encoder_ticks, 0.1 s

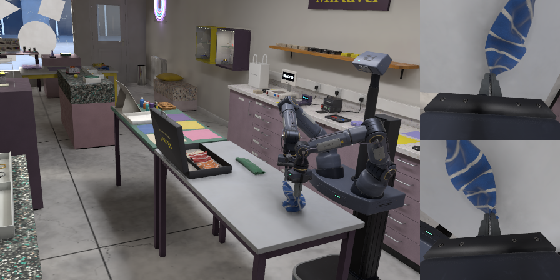R joints -1 46 42 91 -48 72 6, 464 -21 977, 2 1 -100, 80 -60 0, 2. L joints 4 40 26 85 -38 69 -56, 523 142 973, 0 0 -100, -100 0 0, 2. Torso joints 518. Base. Camera 1681 1518 1774, -43 -85 -30, -90 44 4
2041,2569,2522,3087,1506,2866,2111,2,2098,2505,2341,3012,1610,2837,1413,2,518,0,0,2048

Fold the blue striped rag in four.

2050,2567,2540,3027,1514,2925,1995,0,2085,2499,2347,2967,1623,2884,1398,0,518,0,0,2048
